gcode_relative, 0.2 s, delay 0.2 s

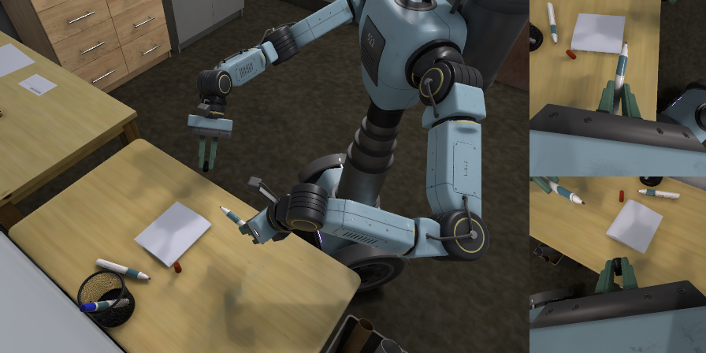R 568 175 98, 21 67 -71, 98 -12 17, 14. L 482 386 105, 49 -37 -79, -75 -64 -16, 14. Camera 521 825 802, -11 -64 -76, -99 15 2

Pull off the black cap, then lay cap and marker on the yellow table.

T1 G91 G1 X9.2 Y-1.3 Z-14.6 A0.0 B3.0 C-7.8 S0.2
T2 G91 G1 X5.5 Y16.3 Z-18.5 A-1.9 B2.4 C5.2 S0.4
